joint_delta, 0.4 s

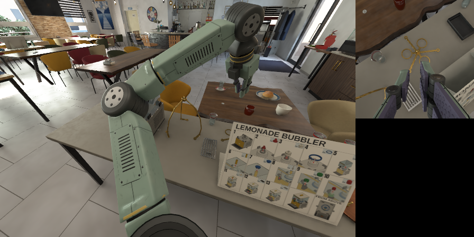R joints -19 111 58 95 75 90 -21, 640 -340 369, 22 -45 -87, -90 -44 -1, 16. Torso joints 597. Base. Camera 241 -14 578, 77 -13 -62, -16 -99 0

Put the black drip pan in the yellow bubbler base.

R618491513486538503466500 B500500500
